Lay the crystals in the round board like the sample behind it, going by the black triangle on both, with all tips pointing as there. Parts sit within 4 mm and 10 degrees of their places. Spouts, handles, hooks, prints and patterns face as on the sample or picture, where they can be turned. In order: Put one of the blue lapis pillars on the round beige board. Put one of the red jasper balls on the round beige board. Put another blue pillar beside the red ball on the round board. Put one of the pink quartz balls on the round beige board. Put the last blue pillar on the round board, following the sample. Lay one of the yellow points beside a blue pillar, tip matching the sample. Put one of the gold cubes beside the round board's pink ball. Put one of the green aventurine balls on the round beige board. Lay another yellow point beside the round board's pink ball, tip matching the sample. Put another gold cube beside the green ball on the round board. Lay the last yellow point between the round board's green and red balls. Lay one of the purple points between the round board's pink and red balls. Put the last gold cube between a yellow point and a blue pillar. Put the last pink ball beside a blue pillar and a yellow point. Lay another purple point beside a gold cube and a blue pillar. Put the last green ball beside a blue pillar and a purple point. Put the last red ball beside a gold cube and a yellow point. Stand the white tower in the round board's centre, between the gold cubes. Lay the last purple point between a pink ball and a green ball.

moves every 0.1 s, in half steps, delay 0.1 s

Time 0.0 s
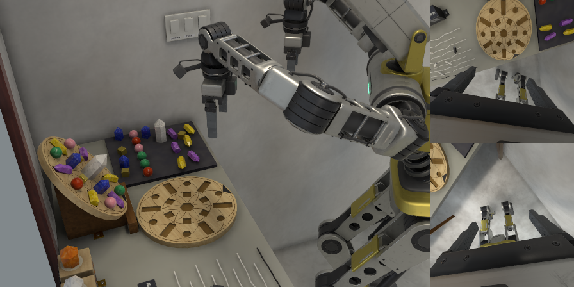C535 R552666579500600500521500598110e583623643 L498663507500600500521500598110e542620451

hold
R500494500 L500494500
R500482500e500482500 L500482500e500482500
R500468500e500466500 L500468500e500464500
R500464500e500460500 L500462500e500460500
R500474500e500472500 L500472500e498472500
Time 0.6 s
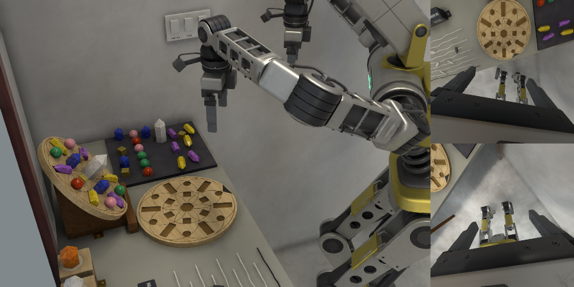C535 R552660579499600500521500598110e584617643 L498656507500600500521500598110e542615452

R500488500 Le498488500
hold
hold
hold
R500498500
B498500505
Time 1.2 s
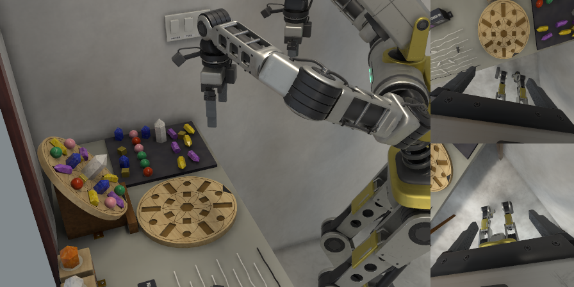C535 R552659579500600500521500598110e584615643 L498655507500600500521500598110e542613451

B495500518
B490500536
L503500496 B485499551
R501500496 B481499562
L502498498 B479499567
